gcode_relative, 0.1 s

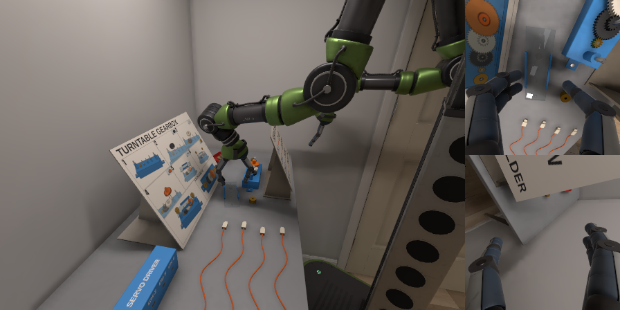R 357 -146 172, 68 19 -71, 68 18 71, 126, tips 0 -75 146, 12 74 147, -12 74 147. L 413 243 61, 1 -1 -100, -70 -71 0, 64, tips 0 41 146, 12 -40 146, -12 -40 147. Base. Camera -22 749 443, 61 -69 -39, -75 -66 1

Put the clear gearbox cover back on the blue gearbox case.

T2 G91 G1 X1.4 Y1.0 Z-4.5 A0.3 B-0.2 C-0.4 S63.9
